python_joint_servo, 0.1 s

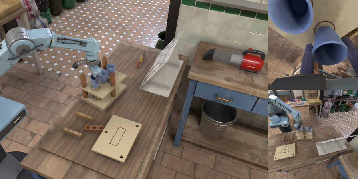R joints -40 47 15 72 -32 74 -14, 481 460 191, 0 1 -100, 75 -67 -1, 49. Torso joints 513. Base. Camera 1038 -425 1049, -25 69 -68, 93 37 4
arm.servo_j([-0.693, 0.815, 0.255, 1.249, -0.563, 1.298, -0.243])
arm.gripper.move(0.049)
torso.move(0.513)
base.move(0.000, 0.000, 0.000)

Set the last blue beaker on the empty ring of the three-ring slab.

arm.servo_j([-0.693, 0.815, 0.255, 1.257, -0.561, 1.285, -0.238])
arm.gripper.move(0.043)
